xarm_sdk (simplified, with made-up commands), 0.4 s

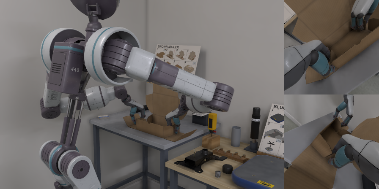R 670 15 23, 19 1 -98, -7 100 0, 0, tips 20 45 153, 27 62 153, 6 63 153. L 582 261 50, 0 0 -100, -99 14 0, 19, tips 21 -44 150, 29 -80 152, 6 -86 153. Base. Camera -732 -1121 637, 69 70 -21, 71 -70 0
right.set_servo_cartesian([670.2, 14.5, 23.4, -180.0, 10.9, -176.0])
right.set_gripper_position(0)
right.move_thumb(19.9, 45.2, 152.9)
right.move_index(26.5, 61.9, 153.3)
right.move_middle(5.8, 63.0, 152.5)
left.set_servo_cartesian([581.7, 260.7, 49.7, -179.9, -0.2, -98.1])
left.set_gripper_position(135)
left.move_thumb(21.3, -43.8, 149.7)
left.move_index(29.3, -80.1, 152.3)
left.move_middle(5.8, -86.2, 153.2)
base.move(0.0, 0.0, 0.0)

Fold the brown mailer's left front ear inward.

right.set_servo_cartesian([668.8, 11.8, -1.7, -179.4, 10.0, -175.8])
right.move_thumb(24.7, 72.0, 142.8)
right.move_index(28.4, 47.9, 147.3)
right.move_middle(6.2, 57.8, 150.4)
left.set_servo_cartesian([584.2, 243.7, 50.1, -180.2, 0.0, -98.7])
left.set_gripper_position(205)
left.move_thumb(21.9, -38.9, 152.1)
left.move_index(29.9, -82.4, 154.1)
left.move_middle(5.8, -86.0, 153.9)
base.move(0.0, -0.1, 0.0)
